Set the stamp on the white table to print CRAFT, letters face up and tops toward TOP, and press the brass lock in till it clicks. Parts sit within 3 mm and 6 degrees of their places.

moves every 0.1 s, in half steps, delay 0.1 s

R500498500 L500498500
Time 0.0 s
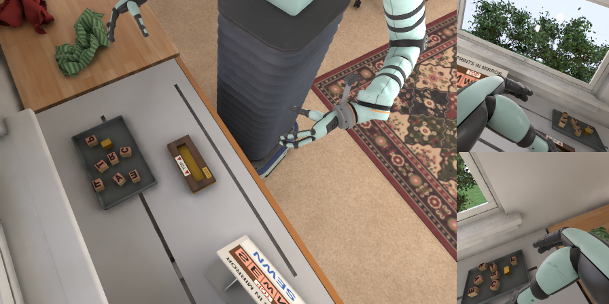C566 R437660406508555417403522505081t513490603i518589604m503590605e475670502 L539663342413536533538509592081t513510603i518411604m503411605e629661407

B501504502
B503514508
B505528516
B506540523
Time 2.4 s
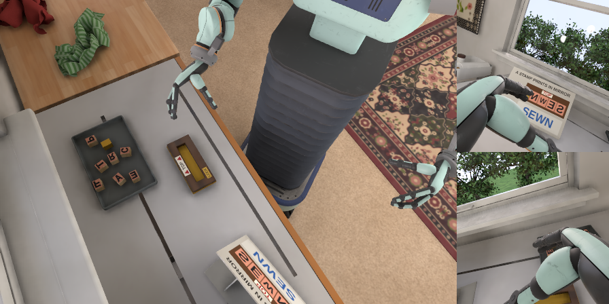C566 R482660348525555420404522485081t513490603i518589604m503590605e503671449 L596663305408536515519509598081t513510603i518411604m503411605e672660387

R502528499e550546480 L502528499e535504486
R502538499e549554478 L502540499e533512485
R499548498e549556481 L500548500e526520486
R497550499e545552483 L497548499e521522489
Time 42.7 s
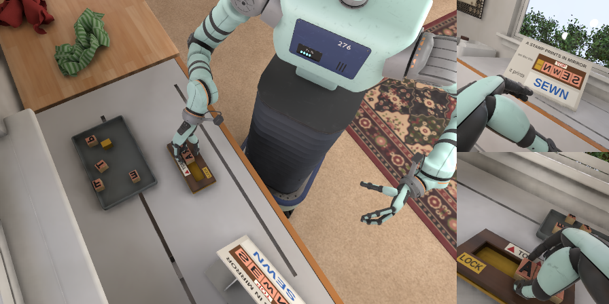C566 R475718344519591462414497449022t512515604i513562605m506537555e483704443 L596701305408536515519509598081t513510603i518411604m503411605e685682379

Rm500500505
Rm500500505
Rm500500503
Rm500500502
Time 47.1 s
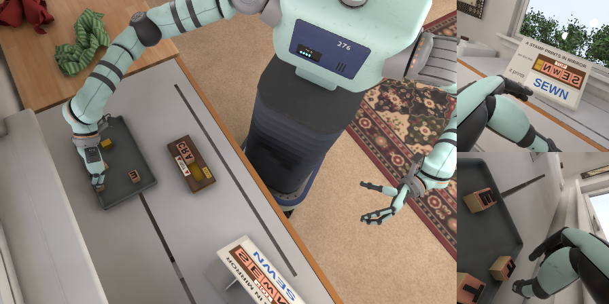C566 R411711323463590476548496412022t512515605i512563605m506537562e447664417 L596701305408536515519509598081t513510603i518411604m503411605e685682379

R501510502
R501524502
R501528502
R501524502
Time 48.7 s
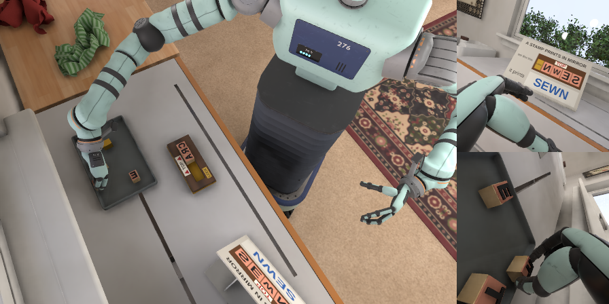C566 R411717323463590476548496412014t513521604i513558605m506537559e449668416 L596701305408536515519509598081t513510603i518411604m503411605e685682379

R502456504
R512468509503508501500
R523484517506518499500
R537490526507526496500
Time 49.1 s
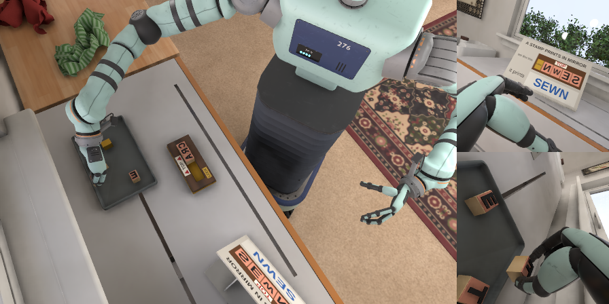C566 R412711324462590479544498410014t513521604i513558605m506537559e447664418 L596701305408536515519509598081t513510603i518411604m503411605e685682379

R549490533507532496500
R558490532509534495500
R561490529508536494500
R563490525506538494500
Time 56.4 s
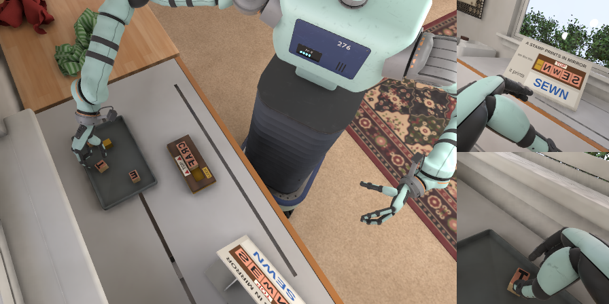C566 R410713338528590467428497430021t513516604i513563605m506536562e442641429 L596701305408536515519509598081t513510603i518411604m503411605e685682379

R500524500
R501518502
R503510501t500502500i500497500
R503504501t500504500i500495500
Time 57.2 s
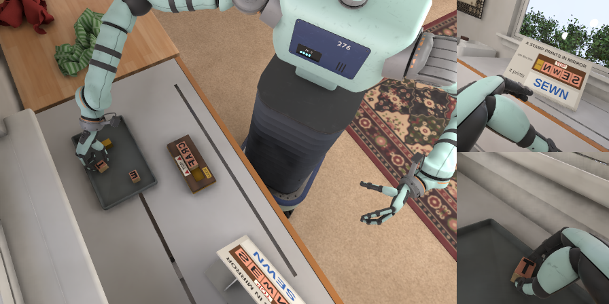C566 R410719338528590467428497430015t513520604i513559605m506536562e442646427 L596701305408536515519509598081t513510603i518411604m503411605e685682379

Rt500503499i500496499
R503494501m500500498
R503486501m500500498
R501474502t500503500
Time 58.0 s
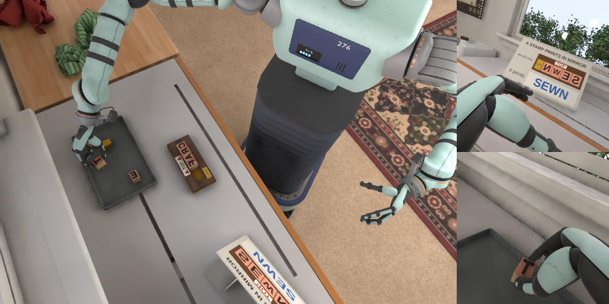C566 R411712338528590467428497430015t513520604i512557605m506536558e442642429 L596701305408536515519509598081t513510603i518411604m503411605e685682379

R572482498500506500500
R585486497499508498500
R591488496499510498500
R600488496500510500500
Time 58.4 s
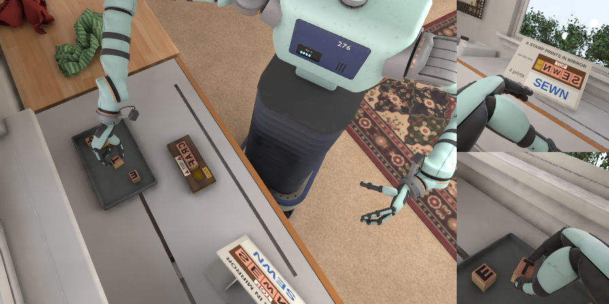C566 R426709337526590466425497434015t513520604i512557605m506536558e442636432 L596701305408536515519509598081t513510603i518411604m503411605e685682379

R606490495500510500500
R608492494499510498500
R608496494499512498500
R606498495500512500500
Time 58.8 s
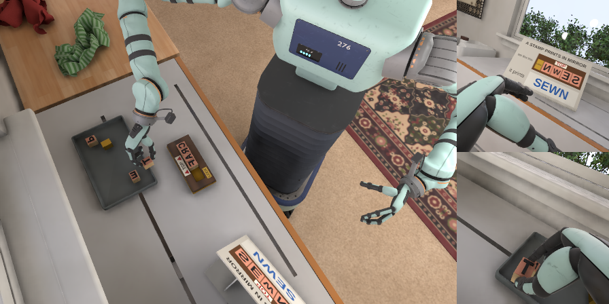C566 R449707336523590463420496440015t513520604i512557605m506536558e443641434 L596701305408536515519509598081t513510603i518411604m503411605e685682379

R607500497500510500500
R607502497500510500500
R596506496500510500500
R575510496500508500500
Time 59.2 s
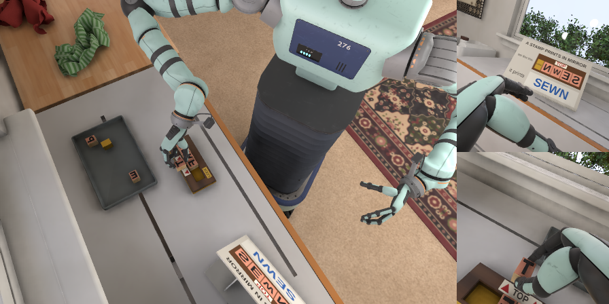C566 R472708335520590461415496448015t513520604i512557605m506536558e443652426 L596701305408536515519509598081t513510603i518411604m503411605e685682379

R549508499e512532467
R522502502
hold
hold
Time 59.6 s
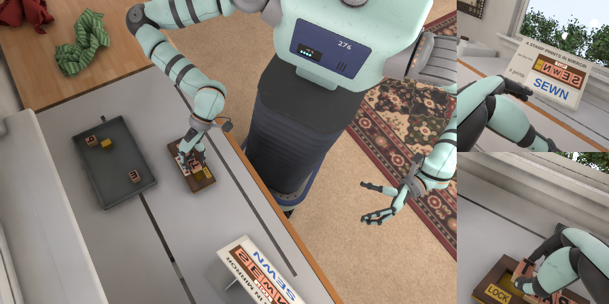C566 R481709334519590461414496450015t513520604i512557605m506536558e445659419 L596701305408536515519509598081t513510603i518411604m503411605e685682379

hold
hold
R498508501501498497500t500505499i501496500
R497520504502498495500t500510498i501491499m500500499
R497524504502498495500t501515496i502486496m500500498
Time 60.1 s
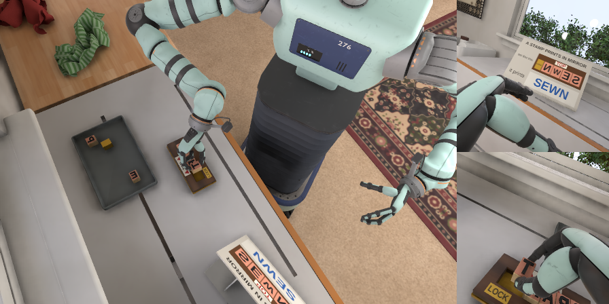C566 R481710334520590461414497449015t513520604i513557605m506536558e445659420 L596701305408536515519509598081t513510603i518411604m503411605e685682379

R499522503t501513497i502488497m500500497
R501518502t501511498i502489498
R501514502t501508498i501492498m500500497
R499510503t500506499i500494499m500501498
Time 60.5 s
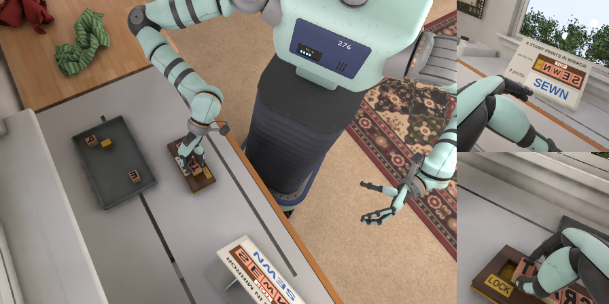C566 R481716334523590462414500448013t512521604i513557606m506537556e446662421 L596701305408536515519509598081t513510603i518411604m503411605e685682379

R497506504t500504499i500496499m500501499
R500502504t500502500i500499500m500500501
R501500502t500501500i501501500
Rt500499500i501501500
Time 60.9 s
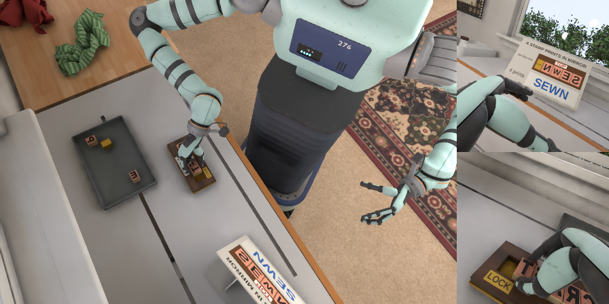C566 R480718335522590462414500449015t512520604i513557606m506537554e446663421 L596701305408536515519509598081t513510603i518411604m503411605e685682379

R501498502t500499500i500502500
Rt500498500i500502500
Rt500495500i500506500m500500502
Rt500494500i500504500m500500504
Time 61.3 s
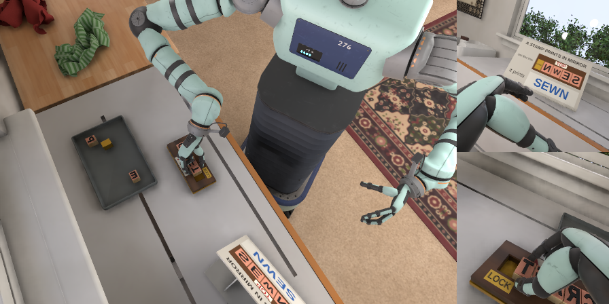C566 R481718335522590462414500448017t512519605i513559606m506537555e447663421 L596701305408536515519509598081t513510603i518411604m503411605e685682379

Rt500494500m500500505
Rm499500505
hold
hold
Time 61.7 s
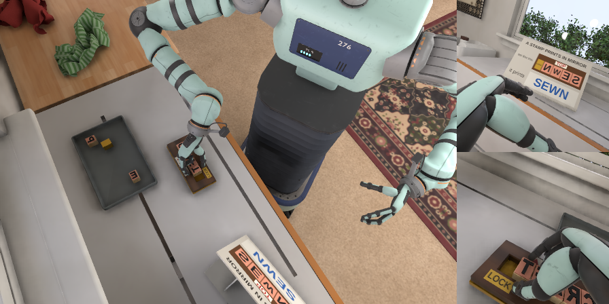C566 R480718335522590462414500448025t513513605i513563606m505537561e446663421 L596701305408536515519509598081t513510603i518411604m503411605e685682379

Rm500500501
hold
Rt500500499
R501496502t500501500
R501488502t500502500
R501480502t500503500
R498470501t500502500
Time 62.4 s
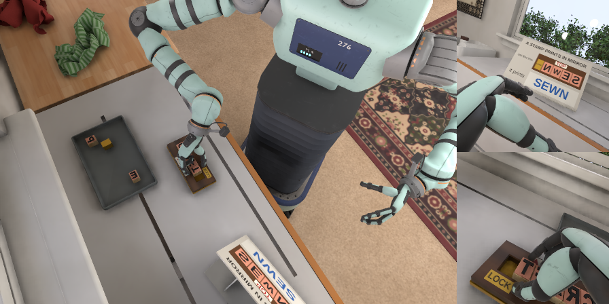C566 R481717335523590462414500448024t513514604i513564606m505536562e446662421 L596701305408536515519509598081t513510603i518411604m503411605e685682379

R495462503
R481470508e490466510
R460480515
R436484521499498503500
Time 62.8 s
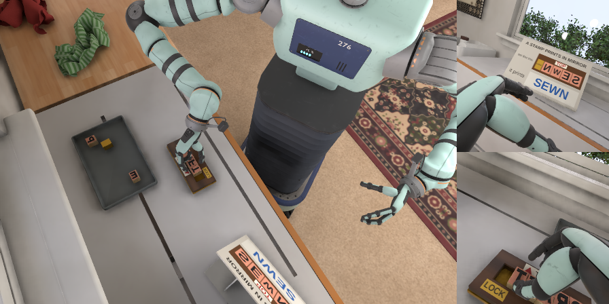C566 R479711335522590462414500449022t513515604i513564606m505536562e445658422 L596701305408536515519509598081t513510603i518411604m503411605e685682379

R419486527
R411488529
R411490529500498500500
R411492529
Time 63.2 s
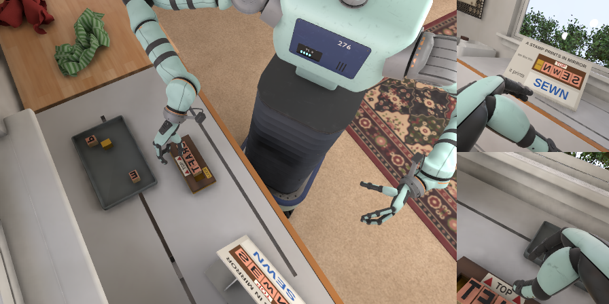C566 R462709340522590462415499448022t513515604i513564606m505536562e443647434 L596701305408536515519509598081t513510603i518411604m503411605e685682379

R411494529501498502500
R410494528499498503500
R411496529499498503500e505464518
R411500529
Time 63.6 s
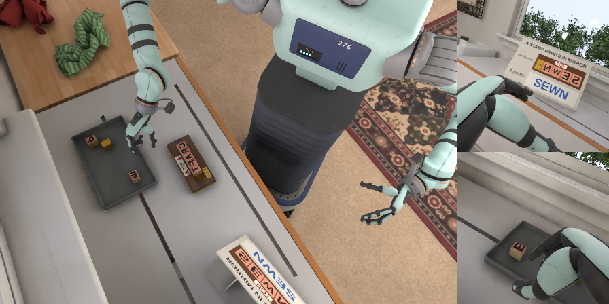C566 R442708346522590463416498446022t513515604i513564606m505536562e444637442 L596701305408536515519509598081t513510603i518411604m503411605e685682379

R413500529501498502500
R413502529
R415504528
R431508524499500503500
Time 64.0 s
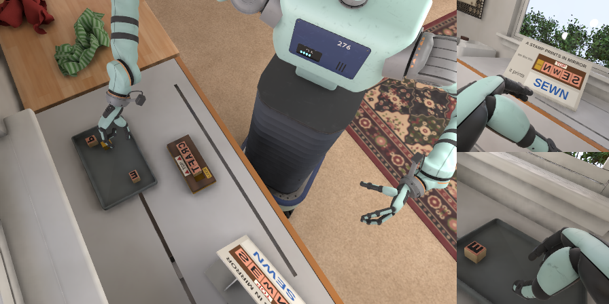C566 R423709353522590463417498445022t513515604i513564606m505536562e445632444 L596701305408536515519509598081t513510603i518411604m503411605e685682379

R449508519499498503500
R473502510
R492496502
R501496502
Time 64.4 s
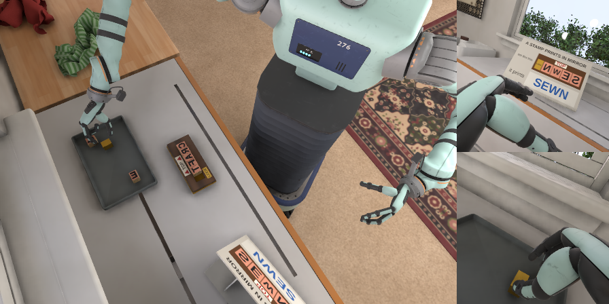C566 R411711356522590463417497444022t513515604i513564606m505536562e444632443 L596701305408536515519509598081t513510603i518411604m503411605e685682379

hold
hold
hold
R503512501
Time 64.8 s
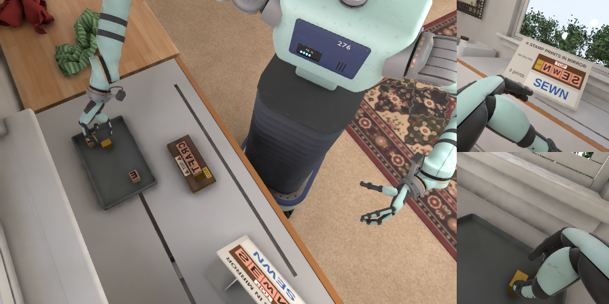C566 R411711357521590463417497444022t513515604i513564606m505536562e444632443 L596701305408536515519509598081t513510603i518411604m503411605e685682379

R503528501
R501530502
R501526502
R501518502
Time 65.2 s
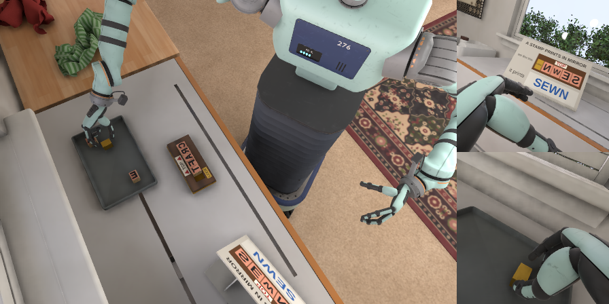C566 R411717357521590463417497444022t513515604i513564606m505536562e444635442 L596701305408536515519509598081t513510603i518411604m503411605e685682379

R500510500t500502500i500496499
R502504499t500504500i500494499
R503502501t500504500
Rt500504500
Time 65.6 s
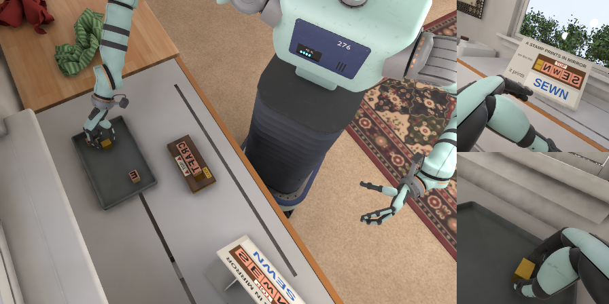C566 R411719356521590463417497444018t513517604i513560605m505536562e444638441 L596701305408536515519509598081t513510603i518411604m503411605e685682379

Rt499500500i499500500
Rt500504499i500496499m500500499
Rm500500497
R501494502t501505499i501495499
R501486502m500500497
R503474501t500504500m500500497
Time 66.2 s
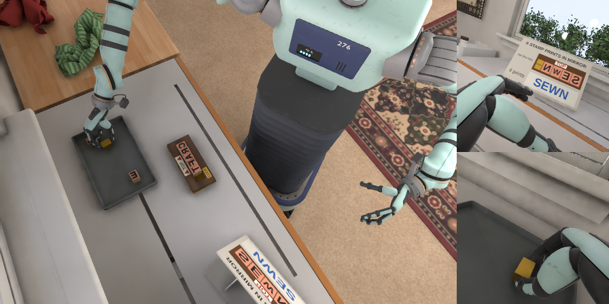C566 R411719357521591463417497444014t513520604i513557605m505537559e444638441 L596701305408536515519509598081t513510603i518411604m503411605e685682379

R503462501
R504454500m500500498
R524464494t501505499
R546476484500502500500
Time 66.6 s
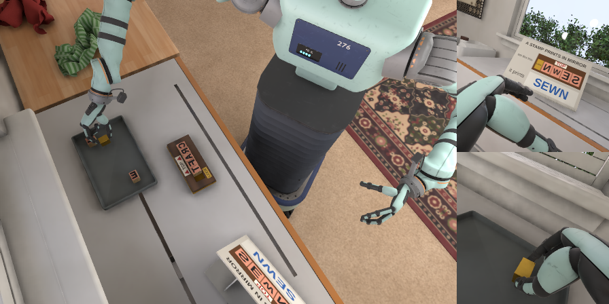C566 R411712356521591463417496444014t512520604i513557605m505537557e444633442 L596701305408536515519509598081t513510603i518411604m503411605e685682379

R569482476
R586482470500502500500
R594484468500502500500e497508490
R596488467500502500500
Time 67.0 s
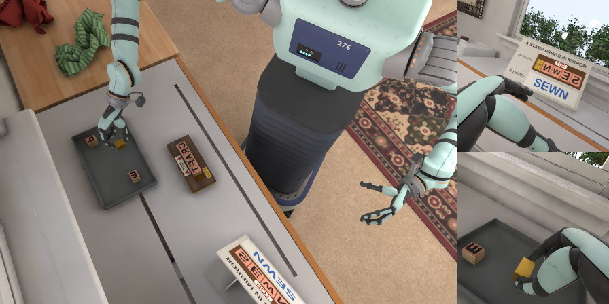C566 R430708350520591463416496446014t513520604i513557605m505537556e445634443 L596701305408536515519509598081t513510603i518411604m503411605e685682379

R597490466500502500500
R595492465499502498500
R595494465499502498500
R594496468500502500500
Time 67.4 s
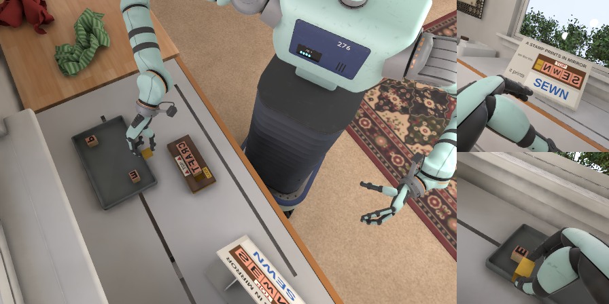C566 R448707342520591462415497447014t513520604i513557605m505537556e443639439 L596701305408536515519509598081t513510603i518411604m503411605e685682379

R594496468500502500500e497546445
R594498468500502500500e502550436
R596502467500502500500e507556428
R592504469500502500500
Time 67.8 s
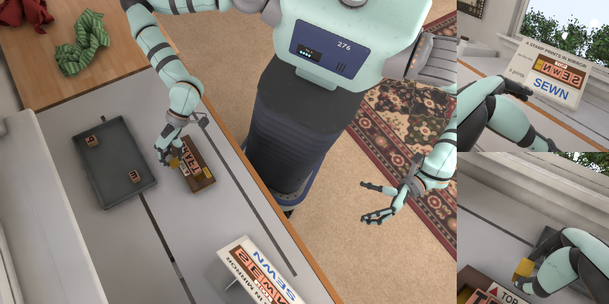C566 R469708335519591462414497449014t513520604i513557605m505537556e443650428 L596701305408536515519509598081t513510603i518411604m503411605e685682379

R576504473
R556506481
R530504493
R509500500
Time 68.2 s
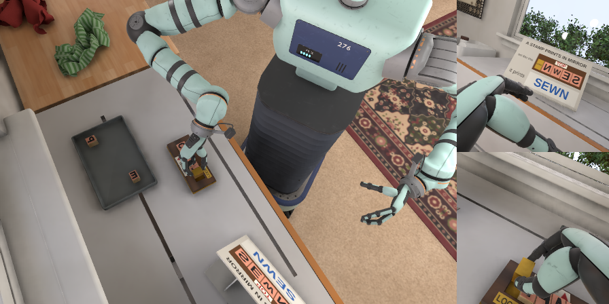C566 R483709329518591462414496450014t513520604i513557605m505537556e446661414 L596701305408536515519509598081t513510603i518411604m503411605e685682379

R501496502
hold
R499498503t501506499i500494499
R498510505495502498500t501511497i501489497m500501499
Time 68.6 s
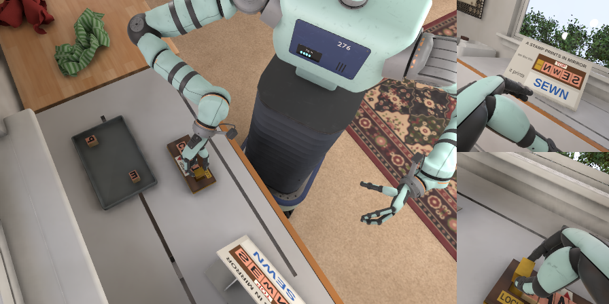C566 R484709329519591462414496450014t513520604i513557605m505537556e447662413 L596701305408536515519509598081t513510603i518411604m503411605e685682379

R498522508491502496500t502516496i502485496m500501498
R498524508
R498522505t501515496i502485496m500500498
R501518502e504508500
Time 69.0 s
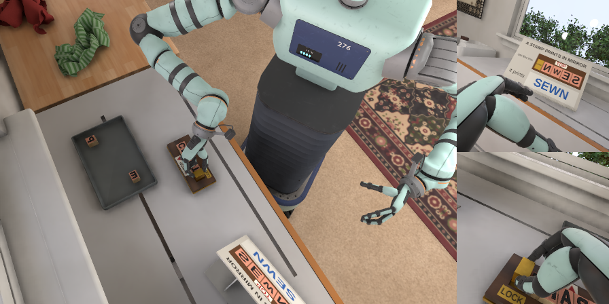C566 R483714330520589458413496450013t513521604i513557605m505538554e447665416 L596701305408536515519509598081t513510603i518411604m503411605e685682379

R501514502498502501500t501514496i501486496e504506498
R501510502t501512497i501488497
R501508502500500500500t501509498i501491498
Rt500503499i501497499
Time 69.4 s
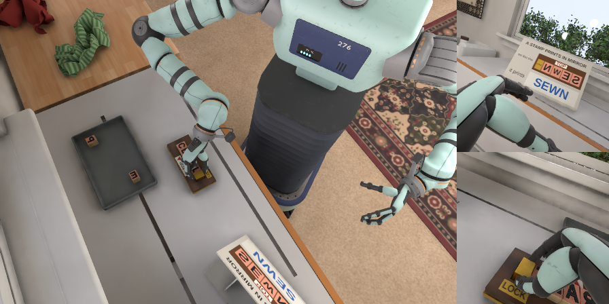C566 R483718330519589458413496451013t513521604i512557605m505537553e448666416 L596701305408536515519509598081t513510603i518411604m503411605e685682379

Rt500499500i501500500
Rt500499500i501501500
Rt499498500i500501500
Rt500497500i500502500
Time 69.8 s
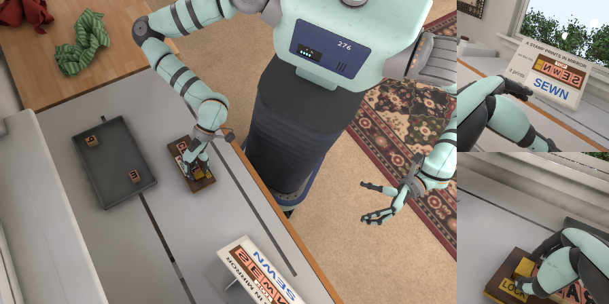C566 R483718330519589458413496451016t513520604i513559605m505537553e448666416 L596701305408536515519509598081t513510603i518411604m503411605e685682379

Rt500496500i500503500
Rt499496500
Rt499496500
Rt499496500
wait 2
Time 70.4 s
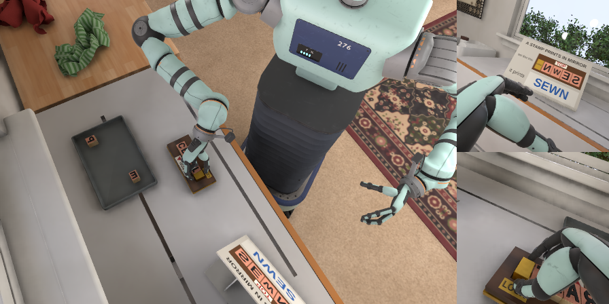C566 R483718330519589458413496451021t513516604i513562605m505537553e448666416 L596701305408536515519509598081t513510603i518411604m503411605e685682379

R500490500
R500480500t499501501i500498500m500499509
R502476499t500505501i500496500
R502478499499500498500t500505500
